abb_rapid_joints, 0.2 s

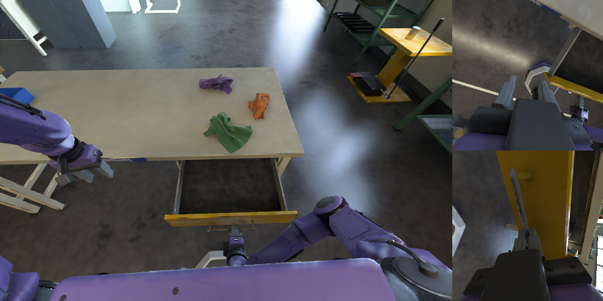R joints 42 20 56 112 -154 -125 76, 269 -45 709, 77 -2 -64, 64 -1 77, 10. L joints 158 2 -24 122 23 -43 -10, 399 384 983, 0 0 -100, 18 -98 0, 50. Torso joints 768. Base. Head -3 54. Camera 124 -4 1474, 58 -3 -81, -5 -100 0
T_ROB_R: MoveAbsJ [41.6,20.3,55.8,112.1,-154.1,-125.3,75.5], vmax, fine, tool0;
T_ROB_R: g_MoveTo 9.8;
T_ROB_L: MoveAbsJ [157.8,2.3,-23.8,122.0,22.5,-43.3,-10.4], vmax, fine, tool0;
T_ROB_L: g_MoveTo 49.5;
Set_torso [768.1];
Set_base [0.0,0.0,0.0];
Set_head [-3.0,54.4];

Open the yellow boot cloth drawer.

T_ROB_R: MoveAbsJ [40.2,20.4,55.7,112.7,-154.3,-126.8,76.3], vmax, fine, tool0;
T_ROB_R: g_MoveTo 0.0;
T_ROB_L: MoveAbsJ [158.0,2.3,-23.8,122.2,22.5,-43.2,-10.5], vmax, fine, tool0;
